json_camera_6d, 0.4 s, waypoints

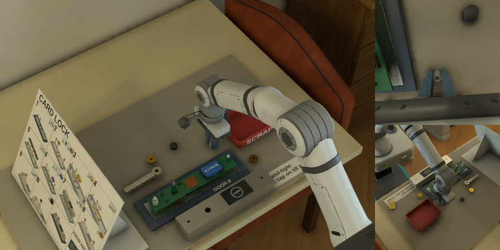R 70 49 1796, 3 62 79, -55 -65 53, 14. Camera 2261, -3 -61 -79
{"arm": {"position": [0.070, 0.049, 1.796], "rotation": [-0.835, 0.448, -0.320, -0.550, -0.646, 0.530], "gripper": 0.014}}

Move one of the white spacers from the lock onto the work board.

{"arm": {"position": [0.070, 0.050, 1.796], "rotation": [-0.832, 0.455, -0.319, -0.554, -0.640, 0.533], "gripper": 0.032}}
